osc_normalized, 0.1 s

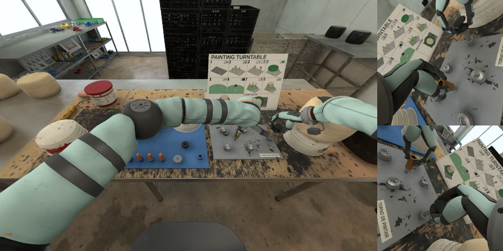R 503 -385 946, 0 1 -100, 87 50 1, 25, tips 12 19 104, 20 56 106, 6 57 105. L 500 -228 934, -2 2 -100, -87 50 3, 13, tips 12 -25 105, 21 -49 105, 5 -53 105. Base. Head 0 40. Camera 146 -4 1363, 67 0 -74, 0 -100 0

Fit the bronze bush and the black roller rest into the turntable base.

[0.000, 0.000, 0.000, 0.000, 0.000, 0.000, 0.74, 0.000, 0.000, 0.000, 0.000, 0.000, 0.000, 0.000, 0.000, 0.000, -0.001, -0.002, -0.017, 0.000, 0.000, 0.000, 0.99, 0.000, 0.000, 0.000, 0.000, 0.000, 0.000, 0.000, 0.000, 0.000, 0.000, 0.000, 0.000, 0.000, 0.000]
